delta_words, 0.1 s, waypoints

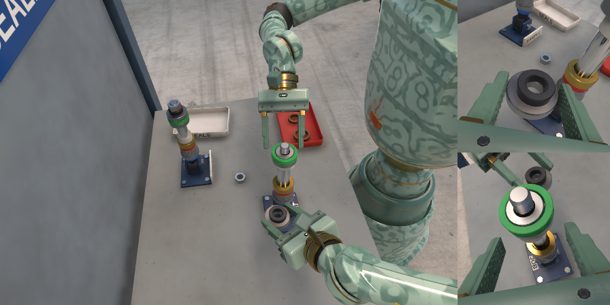R 63 537 464, -6 66 -75, -100 0 9, 66. L 37 606 317, -49 43 76, 84 0 54, 54. Base. Camera 1562, -9 76 64, 99 12 0

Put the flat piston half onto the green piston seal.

R left 17 down 39 away 36 tipaway 9 cw 2 tipright 3 close 10 L right 11 up 83 away 18 tipaway 0 close 10 B500500500
